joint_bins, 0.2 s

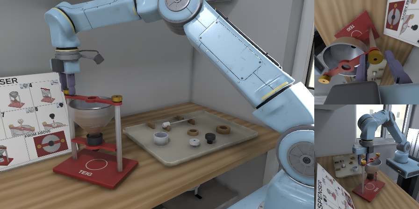R joints -11 46 32 61 -52 94 -88, 626 274 252, 0 0 -100, 99 17 0, 37. Torso joints 553. Base. Camera -119 508 441, 77 -57 -30, -59 -81 1

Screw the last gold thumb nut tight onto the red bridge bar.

138 131 146 129 113 132 54 132 127 128 128 128
